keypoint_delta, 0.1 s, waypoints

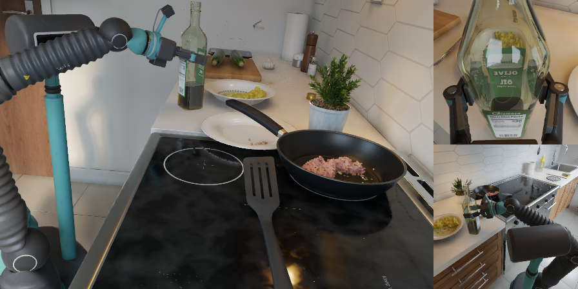R -41 195 1034, 82 26 51, 53 0 -85, 61. Camera 1250, 3 40 92, 100 -8 0

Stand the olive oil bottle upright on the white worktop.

R500499501482502528518501468
